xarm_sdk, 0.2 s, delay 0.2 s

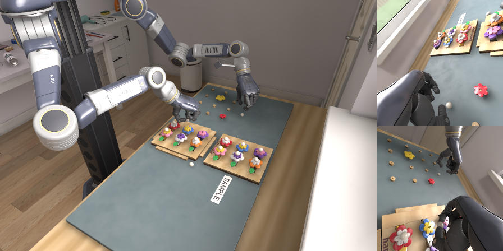R 428 17 83, 0 0 -100, 70 71 0, 3, tips 17 34 106, 19 58 107, 7 45 62, -10 42 56, -22 41 51. L 568 239 59, 0 -1 -100, -71 70 0, 13, tips 17 -27 107, 17 -67 108, 6 -43 74, -10 -40 66, -21 -39 60. Base. Camera 798 -617 614, -40 69 -60, 88 48 -3
right.set_servo_cartesian([428.2, 17.1, 82.8, -179.8, -0.2, 135.2])
right.set_gripper_position(24)
right.move_thumb(17.5, 33.7, 106.3)
right.move_index(18.7, 57.5, 107.4)
right.move_middle(6.7, 45.2, 62.2)
right.move_ring(-10.0, 42.0, 56.4)
right.move_little(-21.7, 41.4, 51.2)
left.set_servo_cartesian([568.4, 238.7, 58.6, -179.8, -0.4, -134.4])
left.set_gripper_position(116)
left.move_thumb(16.8, -27.0, 106.7)
left.move_index(17.4, -66.9, 107.8)
left.move_middle(6.4, -43.3, 74.5)
left.move_ring(-10.1, -40.2, 65.9)
left.move_little(-21.5, -39.0, 59.6)
base.move(0.0, 0.0, 0.0)

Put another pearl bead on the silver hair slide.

right.set_servo_cartesian([426.6, 20.0, 72.7, -179.9, -0.2, 135.2])
right.set_gripper_position(0)
right.move_thumb(17.9, 37.1, 104.7)
right.move_index(18.7, 53.5, 105.6)
right.move_middle(6.7, 44.4, 62.7)
right.move_ring(-10.0, 43.0, 55.4)
right.move_little(-21.1, 40.7, 51.8)
left.set_servo_cartesian([571.1, 245.1, 45.8, -180.0, -0.1, -134.8])
left.set_gripper_position(119)
left.move_thumb(16.8, -26.9, 106.7)
left.move_index(17.6, -67.0, 107.8)
left.move_middle(6.4, -43.4, 74.6)
left.move_ring(-10.1, -39.6, 65.0)
left.move_little(-21.3, -38.7, 59.8)
base.move(0.1, 0.0, 0.0)
